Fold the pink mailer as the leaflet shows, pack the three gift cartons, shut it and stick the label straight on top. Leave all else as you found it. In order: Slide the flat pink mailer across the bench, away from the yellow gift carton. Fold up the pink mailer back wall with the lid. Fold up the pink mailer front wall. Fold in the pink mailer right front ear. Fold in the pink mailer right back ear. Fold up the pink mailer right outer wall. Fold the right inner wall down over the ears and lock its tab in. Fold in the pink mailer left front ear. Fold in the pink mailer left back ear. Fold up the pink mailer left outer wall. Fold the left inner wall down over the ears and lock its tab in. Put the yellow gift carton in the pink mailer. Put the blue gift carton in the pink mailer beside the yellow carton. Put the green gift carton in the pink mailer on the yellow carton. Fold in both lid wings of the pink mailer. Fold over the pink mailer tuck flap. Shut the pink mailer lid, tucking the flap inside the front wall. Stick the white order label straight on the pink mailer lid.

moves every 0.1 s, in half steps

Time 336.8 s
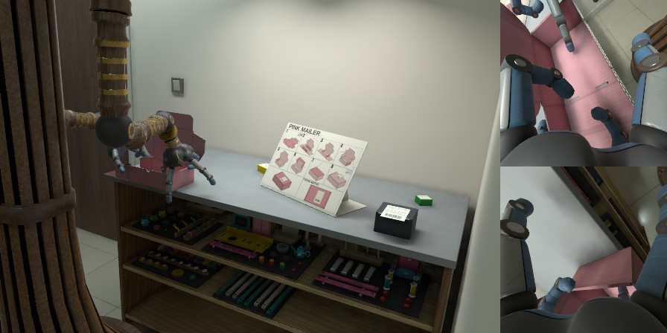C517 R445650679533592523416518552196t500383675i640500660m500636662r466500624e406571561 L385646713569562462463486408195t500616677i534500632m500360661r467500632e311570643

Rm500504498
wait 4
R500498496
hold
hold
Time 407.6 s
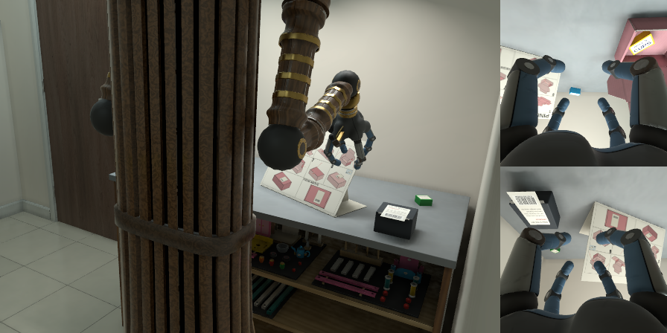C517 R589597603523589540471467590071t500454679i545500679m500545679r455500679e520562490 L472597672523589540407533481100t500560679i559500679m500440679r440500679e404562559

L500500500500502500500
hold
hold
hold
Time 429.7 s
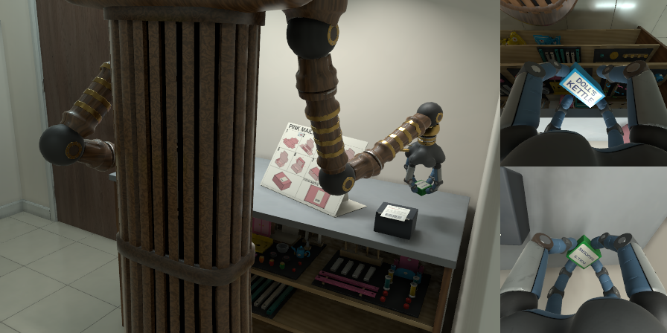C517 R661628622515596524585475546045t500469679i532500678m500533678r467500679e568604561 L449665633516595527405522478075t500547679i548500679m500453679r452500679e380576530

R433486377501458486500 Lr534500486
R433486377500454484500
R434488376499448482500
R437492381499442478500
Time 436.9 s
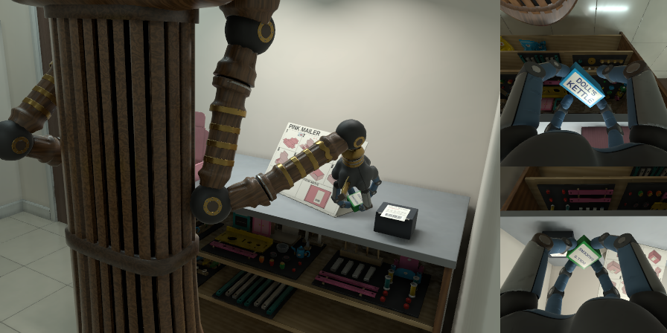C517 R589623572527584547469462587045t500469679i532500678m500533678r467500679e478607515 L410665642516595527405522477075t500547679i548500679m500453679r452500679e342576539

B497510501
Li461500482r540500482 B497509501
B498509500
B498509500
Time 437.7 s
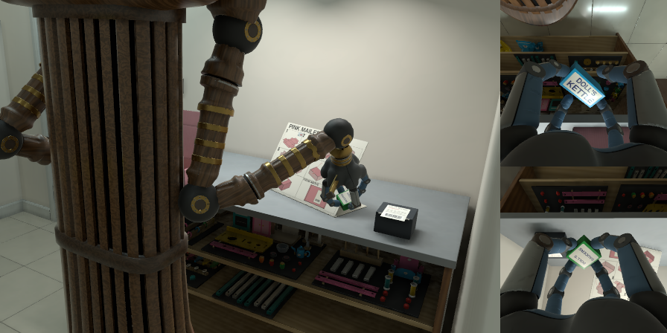C517 R581623574527584547469462587045t500469679i532500678m500533678r467500679e471607517 L403665644516595527405522477075t500547679i548500679m500453679r452500679e334576541

B499503500
Li460500482r540500481
B500501500
hold
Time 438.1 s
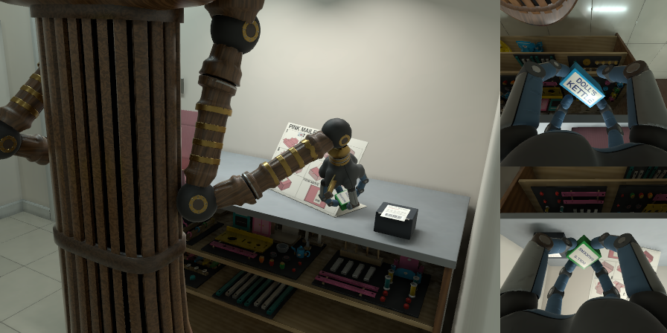C517 R580623574527584547469462587045t500469679i532500678m500533678r467500679e470607518 L402665644516595527405522477075t500547679i548500679m500453679r452500679e333576541

B499503500
B499504500
B498506500
B498507500
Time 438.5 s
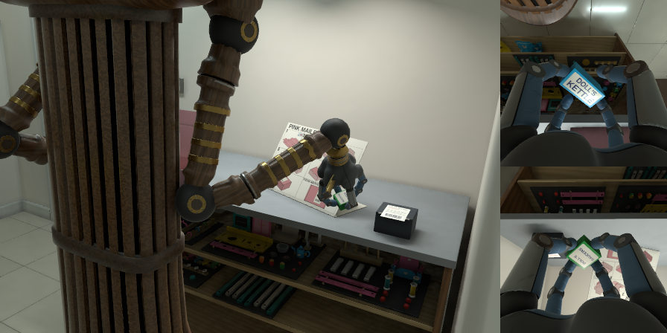C517 R579623575527584547469462587045t500469679i532500678m500533678r467500679e468607518 L400665644515595527405522477075t500547679i548500679m500453679r452500679e332576542

B498508500
B498508500
B497509501
B497509501
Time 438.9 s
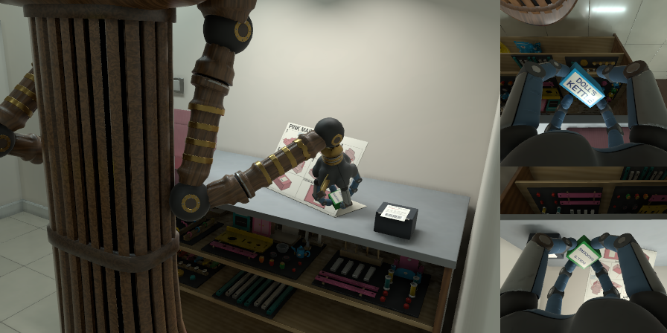C517 R575623576527584547469462587045t500469679i532500678m500533678r467500679e465607519 L396665645515595527405522477075t500547679i548500679m500453679r452500679e328576543

B497509500
Li460500481 B497509500
B497510500
B498509500
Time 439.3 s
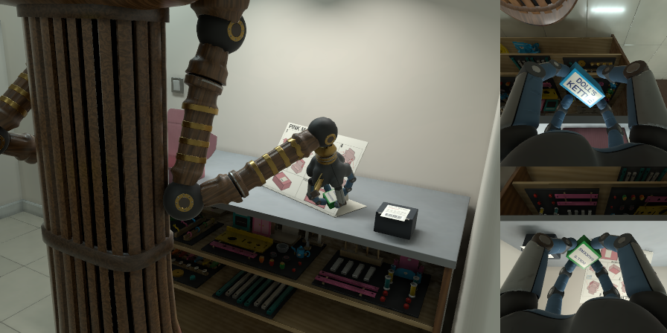C517 R571623577527584547468462587045t500469679i532500678m500533678r467500679e460607520 L392665646515595527405522477075t500547679i548500679m500453679r452500679e324576544

B498508500
Ri491500496m500488495r512501495 B498507500
B498506500
B499505500
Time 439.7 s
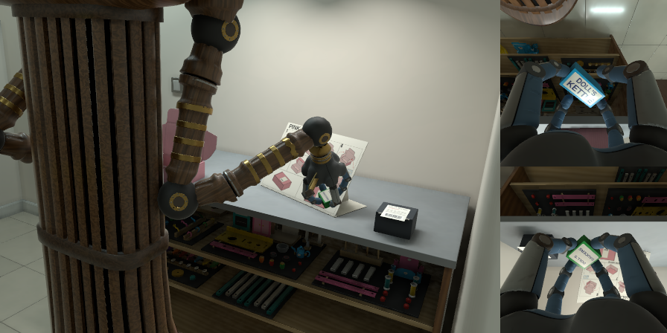C517 R567623578527584547468462587045t500469679i532500678m500533678r467501678e457607521 L389665647516595527405522477075t500547679i548500679m500453679r452500679e320576544

B499503500
B499502500
hold
B500501500
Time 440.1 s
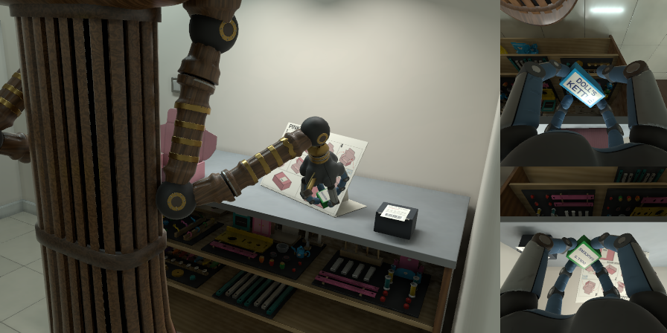C517 R566623578527584547468462587045t500469679i532500678m500533678r467501678e456607521 L388665647516595527405522477075t500547679i548500679m500453679r452500679e319576545

B500502500
B499504500
Li460500482 B498506500
B498507500
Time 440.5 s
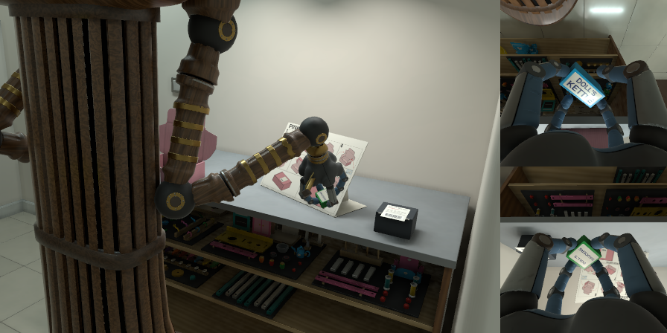C517 R565624578527584547469462587045t500469679i532500678m500533678r467501678e454607521 L386665648515595527405522477075t500547679i548500679m500453679r452500679e318576545

B498508500
B498508501
B497509501
B497509500
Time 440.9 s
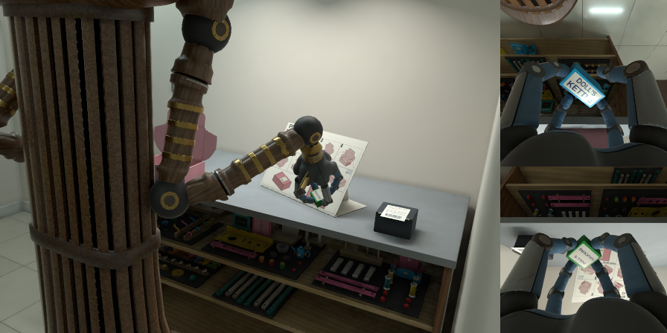C517 R561623579527584547468462587045t500469679i532500678m500533678r467501678e451607522 L382665649515595527405522477075t500547679i548500679m500453679r452500679e314576546

B497510500
Lr541500481 B497510500
B497509500
B498508500
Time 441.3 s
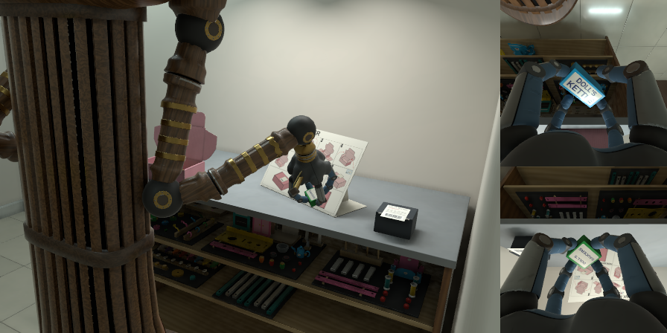C517 R557623580527584547468462587045t500469679i532500678m500533678r467501678e446607523 L378665650515595527405522477075t500547679i548500679m500453679r452500679e310576547

B498508500
B498507500
B498506500
B499505500
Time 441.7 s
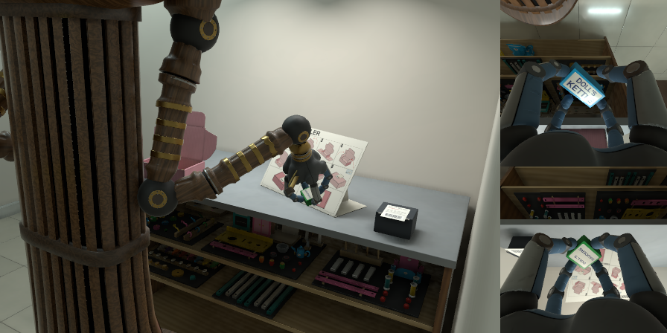C517 R554623581527584547468462587045t500469679i532500678m500533678r467501678e443607524 L375665650515595527405522477075t500547679i548500679m500453679r452500679e307576548

B499503500
B499502500
hold
hold
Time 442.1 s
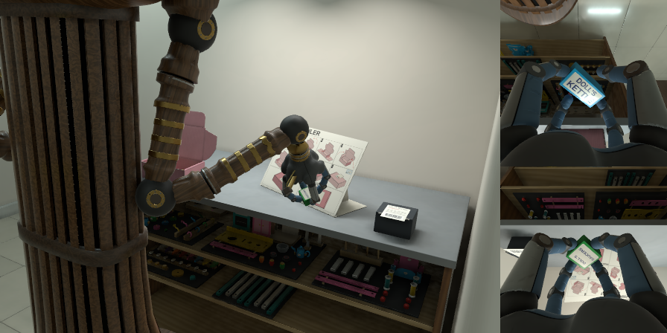C517 R552623581527584547468462587045t500469679i532500678m500533678r467501678e442607524 L374665651515595527405522477075t500547679i548500679m500453679r452500679e305576548

Rt500509496i491500497m498488495r512499495 B500502500
B499504500
B499505501
B498505501
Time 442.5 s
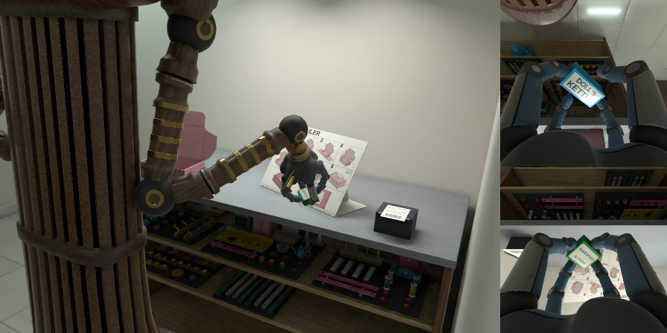C517 R551623582527584547468462587045t500469679i532500678m500533678r467500678e441607525 L372665651515595527405522477075t500547679i548500679m500453679r452500679e304576548

B498507500
B498508500
B498508500
B497508500
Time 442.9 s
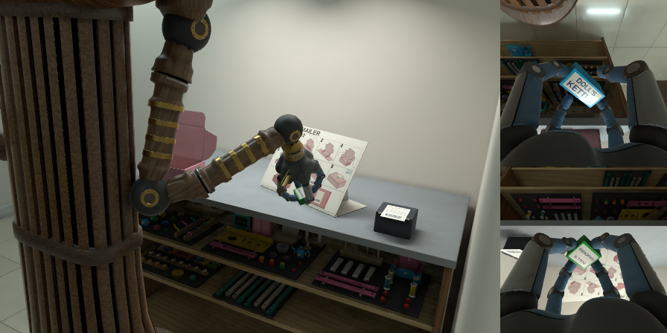C517 R548623583527584547468462587045t500469679i532500678m500533678r467500678e438607526 L369665652515595527405522477075t500547679i548500679m500453679r452500679e301576549

B497509500
B497510500
B497510500
B497510500
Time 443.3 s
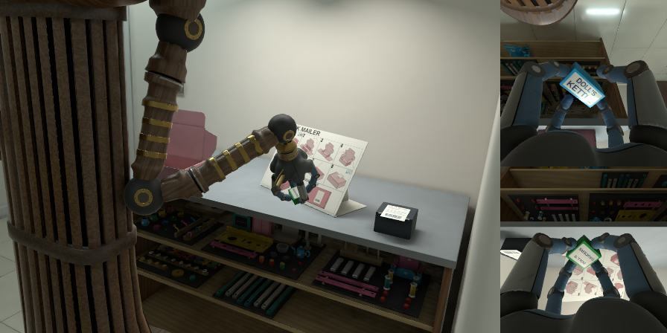C517 R544623584527584547468462587045t500469679i532500678m500533678r467500678e433607527 L365665653515595527405522477075t500547679i548500679m500453679r452500679e297576550

B498510500
B498509500
B497509501
Rm499488495r512501495 B497509501
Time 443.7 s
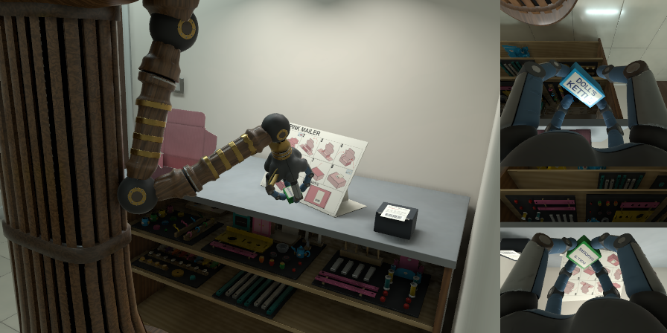C517 R539623585527584547468462587045t500469679i532500678m500533678r467500678e429607528 L360665654515595527405522476075t500547679i548500679m500453679r452500679e292576551

B498508500
B498507500
B498506500
B498505500
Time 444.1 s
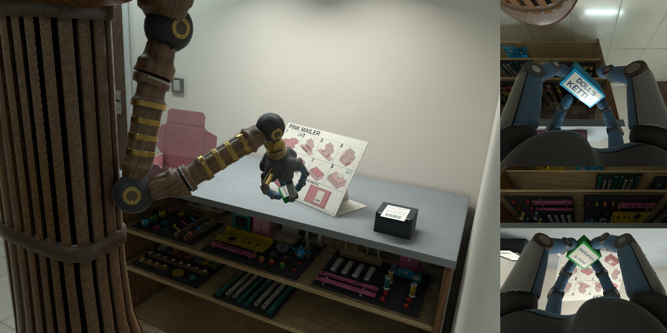C517 R536623586527584547468462587045t500469679i532500678m500533678r467501678e426607529 L357665655515595527405522476075t500547679i548500679m500453679r452500679e289576552

B499504500
B499503500
hold
hold
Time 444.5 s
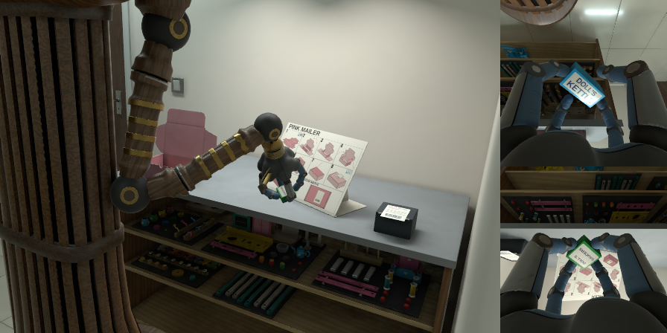C517 R534623586527584547468462587045t500469679i532500678m500533678r467501678e424607529 L355665655515595527405522476075t500547679i548500679m500453679r452500679e288576552

B500501500
B500503500
B499504500
B498505500
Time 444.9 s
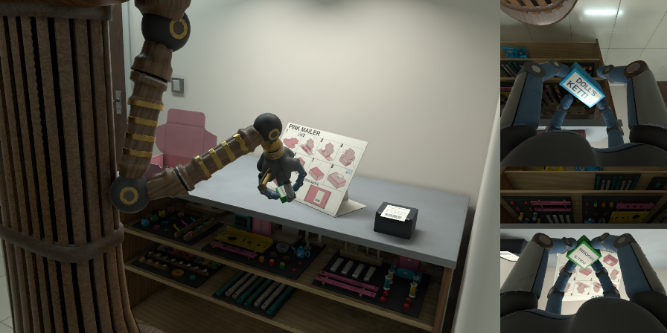C517 R534624586527584547468462587045t500469679i532500678m500533678r467501678e423607529 L355665655515595527405522476075t500547679i548500679m500453679r452500679e287576552

B498506500
B498508500
B498509500
B497509500
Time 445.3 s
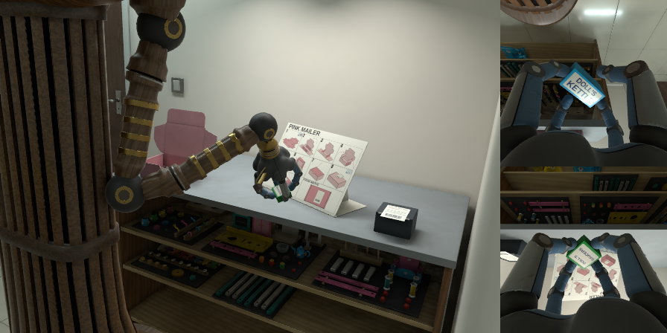C517 R530623587527584547468462587045t500469679i532500678m500533678r467501678e420607530 L351665656515595527405522476075t500547679i548500679m500453679r452500679e283576553

B497509501
B497510501
B497510500
B497509500
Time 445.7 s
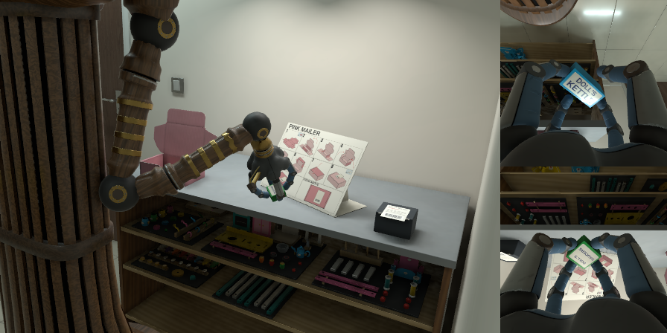C517 R526623588527584547468462587045t500469679i532500678m500533678r467501678e416607531 L347665657515595527405522476075t500547679i548500679m500453679r452500679e279576554

B498508500
B498508500
B498507500
B498506500
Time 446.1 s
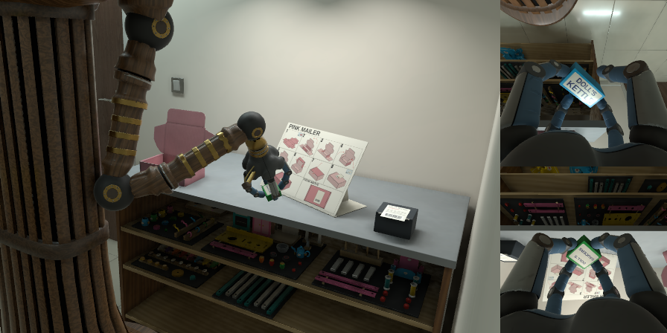C517 R522623589527584547468462587045t500469679i532500678m500533678r467501678e412607532 L343665658515595527405522476075t500547679i548500679m500453679r452500679e276576555

B498505500
B499504500
hold
hold
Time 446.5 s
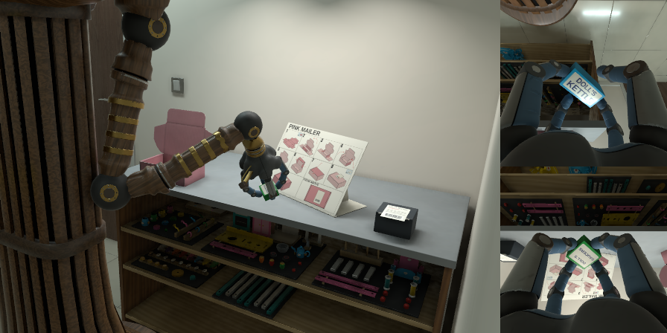C517 R520623590527584547468462587045t500469679i532500678m500533678r467501678e411607532 L341665658515595527405522476075t500547679i548500679m500453679r452500679e274576555

B500501500
B499503500
B499504500
B498505500
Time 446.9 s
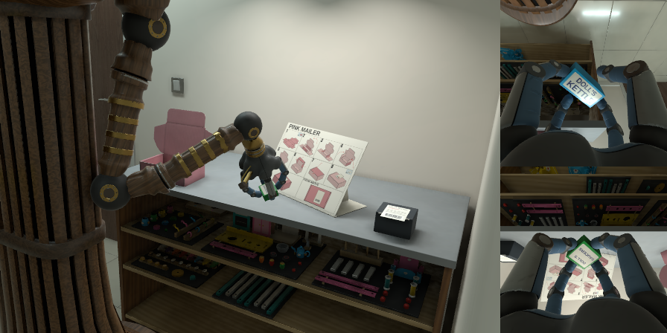C517 R520624590527584547468462587045t500469679i532500678m500533678r467501678e410607533 L341665658515595527405522476075t500547679i548500679m500453679r452500679e273576555

B498507500
B498508500
B498508501
B497509501
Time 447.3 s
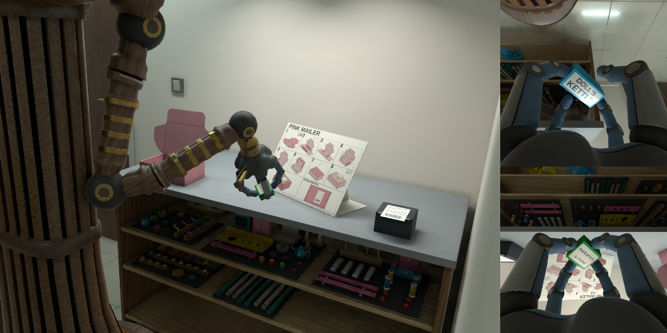C517 R516623591527584547468462587045t500469679i532500678m500533678r467501678e406607533 L337665659515595527405522476075t500547679i548500679m500453679r452500679e270576556

B497510500
B497510500
B497509500
B497509500
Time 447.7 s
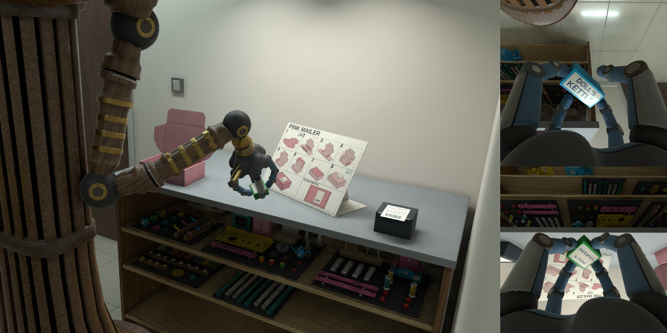C517 R512623592527584547468462587045t500469679i532500678m500533678r467501678e402607534 L333665660515595527405522476075t500547679i548500679m500453679r452500679e265576557

B498509500
B498508500
B498507500
B498506500
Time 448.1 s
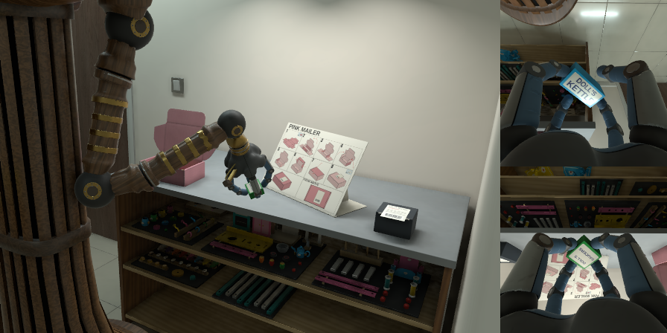C517 R508623593527584547468462587045t500469679i532500678m500533678r467501678e398607535 L329665661515595527405522476075t500547679i548500679m500453679r452500679e262576558

B498505500
hold
B500502500
Rt499509496i491500496m500488495
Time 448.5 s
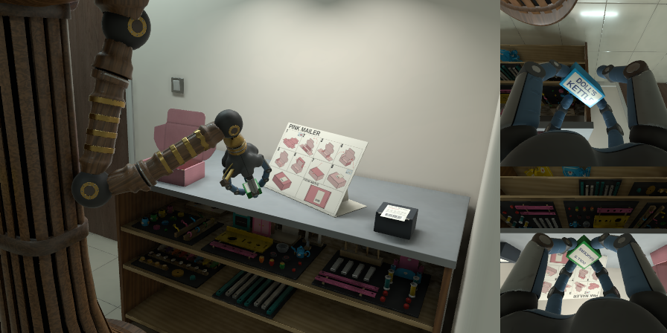C517 R507623593527584547468462587045t500469679i532500678m500533678r467501678e397607536 L327665661515595527405522476075t500547679i548500679m500453679r452500679e260576558

B499503500
B498505500
B497509501
B497511501
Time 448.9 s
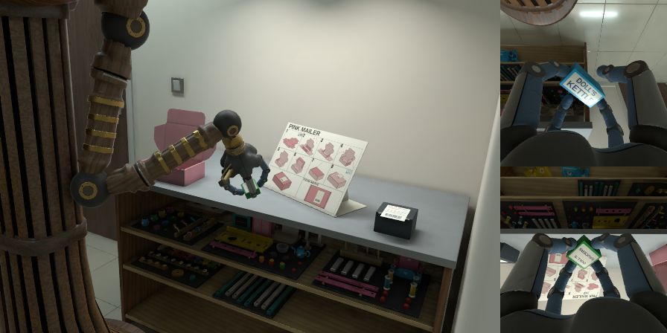C517 R505624594527584547468461586045t500469679i532500678m500533678r467501678e395607536 L325665662515595527405522476075t500547679i548500679m500453679r452500679e258576559

B496513500
B496515500
B496515500
B496514500
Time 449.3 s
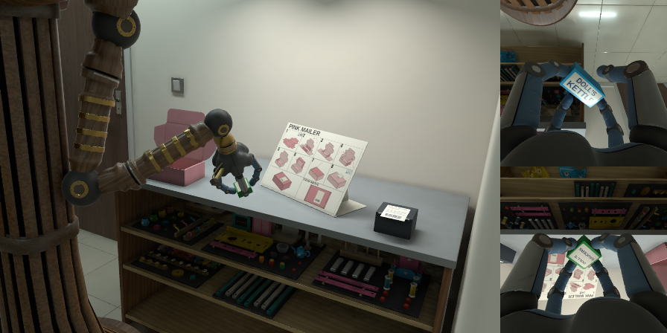C517 R498623596527584547468462586045t500469679i532500678m501533678r467501678e388607538 L319665664515595527405522476075t500547679i548500679m500453679r452500679e251576560

B496512500
B497510500
B498507500
B499504500
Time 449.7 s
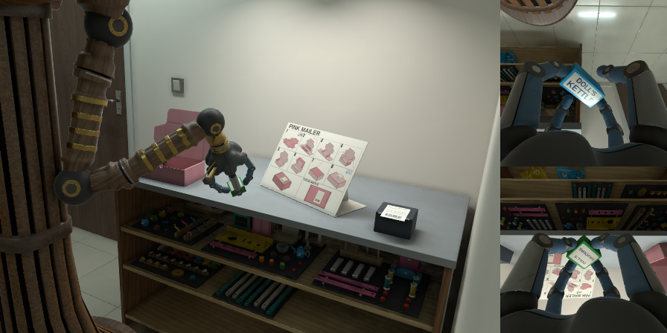C517 R493623597527584547468462587045t500469679i532500678m501533678r467501678e383607539 L314665665515595527405522476075t500547679i548500679m500453679r452500679e247576561

hold
hold
hold
hold
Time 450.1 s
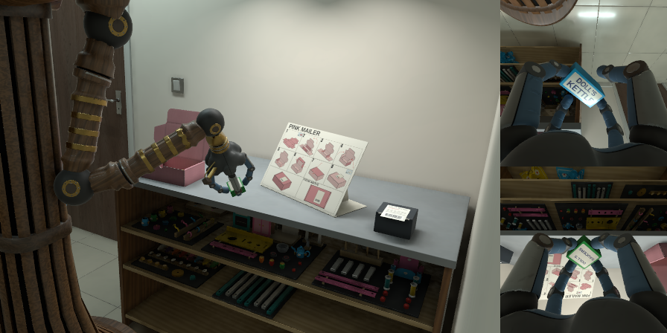C517 R493623597527584547468462587045t500469679i532500678m501533678r467501678e383607539 L314665665515595527405522476075t500547679i548500679m500453679r452500679e246576561

hold
R498492501e500492500 L498492501e500492500
R500480500e500480500 L500480500e500480500
R500468500e500468500 L500470500e500468500
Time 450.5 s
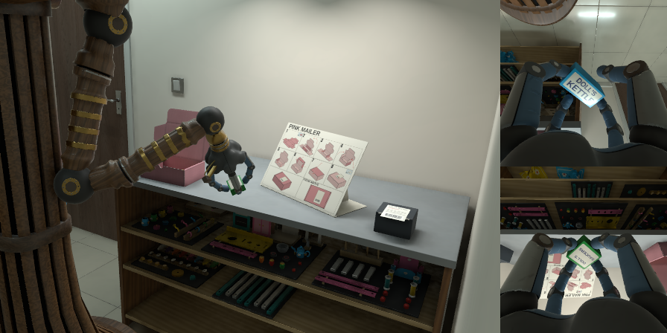C517 R493621597527584547468462586045t500469679i532500678m501533678r467501678e383605539 L314662665515595527405522476075t500547679i548500679m500453679r452500679e246574561

R500460500e500462500 L500460500e500462500
R500450500e504460503 L500450500e499458498
R500448500e505460504 L500448500e497458499
R500454500e503460501 L500456500e500458500
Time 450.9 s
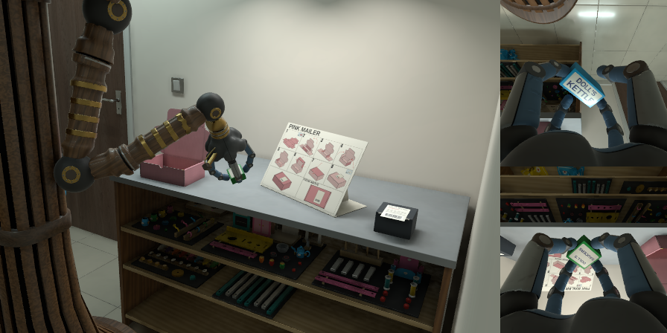C517 R493611597527584547468462586045t500469679i532500678m501533678r467501678e384597540 L314652665515595527405522476075t500547679i548500679m500453679r452500679e246565561

R501460502e500460500 L499460503e500460500
R501460502e500460500 L501460502e500460500
R500460500e500460500 L500460500e500460500
R498462501e497460499 L500462500e500460500
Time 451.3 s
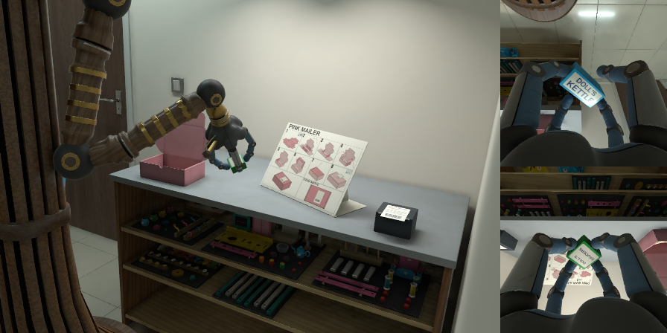C517 R493602597527584547468462587045t500469679i532500678m501533678r467501678e384588540 L314643665515595527405522476075t500547679i548500679m500453679r452500679e246556561

R498462501e497460499 L500462500e500460500
R500462500e499460498 L500462500e500460500
R500460500e500460500 L498460501e500460500
R500458500e500460500 L498458501e500460500
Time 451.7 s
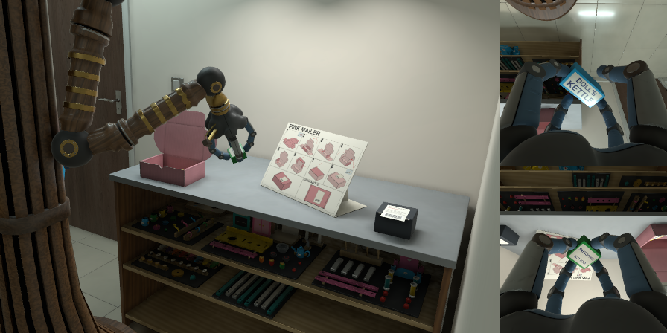C517 R493593597527584547468462587045t500469679i532500678m501533678r467501678e384579540 L314634665515595527405522476075t500547679i548500679m500453679r452500679e246547561

R500460500e500460500 L500460500e500460500
R500462500e500460500 L500462500e500460500
R500464500e497460499 L501464502e500462500
R498470501e495458496 L501470502e501462502
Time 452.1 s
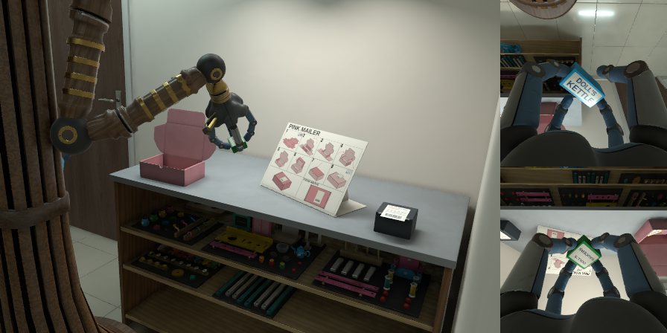C517 R493584597527584547468462586045t500469679i532500678m501533678r467501678e384570540 L314626665515595527405522476075t500547679i548500679m500453679r452500679e246538561

R498480501e495468496 L500482500e501472502
Rt499509496m498488495r512499495
hold
hold
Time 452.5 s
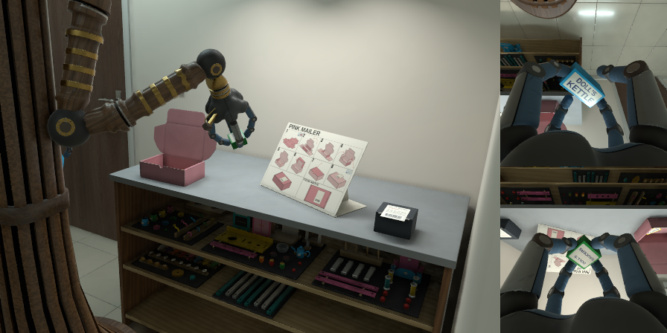C517 R493582597527584547468462587045t500469679i532500678m500533678r467500678e383566539 L314624665515595527405522476075t500547679i548500679m500453679r452500679e246535562

hold
hold
L542498527495480496500e534544529
L585498552489462492500e573586558
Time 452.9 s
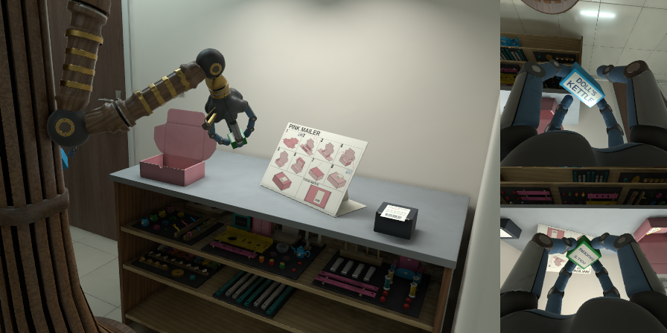C517 R493582596527584547468462586045t500469679i532500678m500533678r467500678e383566539 L320623668515595526409524466075t500547679i548500679m500453679r452500679e249539564

L605498563486454492500e597596573
L609498566486452492500
L609498566488452491500
R500500500 L608498564489452492500
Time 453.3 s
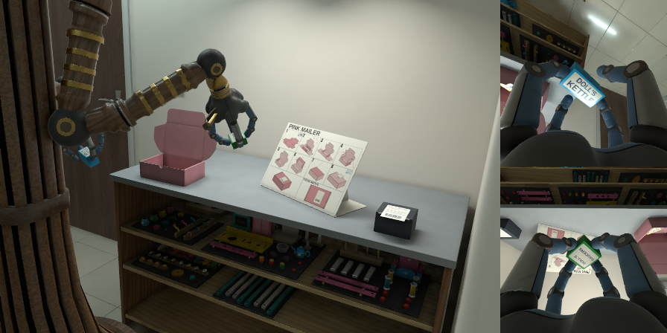C517 R493582597527584547468462587045t500469679i532500678m500533678r467500678e383566539 L344624682512597522430524433075t500547679i548500679m500453679r452500679e272558580

L608498564487452493500
L607498567488450491500
L607498567489450492500
L608498564489450492500
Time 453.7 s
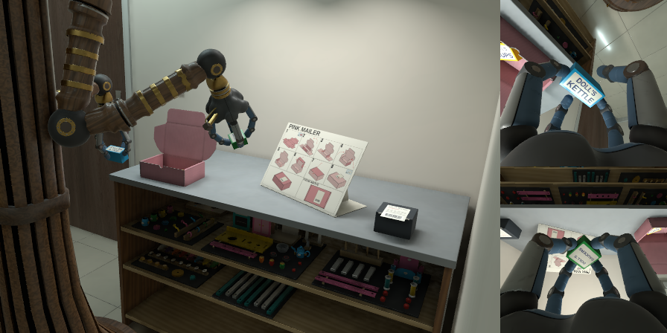C517 R493582597527584547468462587045t500469679i532500678m500533678r467500678e383566539 L369624696509598517462519410075t500547679i548500679m500453679r452500679e292569604

L608498564489450492500
L608498564490450494500
L608496564490450494500
Rt499509496m500488495r512501495 L609496561492450493500
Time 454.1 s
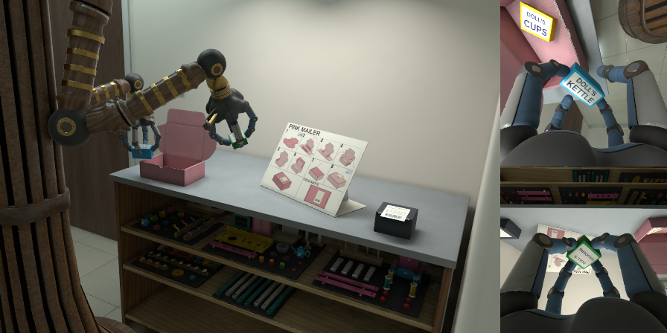C517 R494582597527584547468462587045t500469679i532500678m500533678r467500678e383566539 L393623711505599513500513401075t500547679i548500679m500453679r452500679e308570633

L609498561492450493500
L608498560492452493500
L577496540494466494500
L530496513
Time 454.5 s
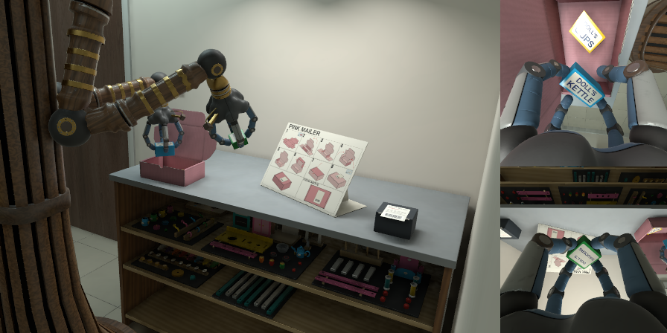C517 R494582597527584547468462587045t500469679i532500678m500533678r467501678e383566539 L413623722503600509530508405075t500547679i548500679m500453679r452500679e324564656

hold
hold
L496500497499500498500
hold
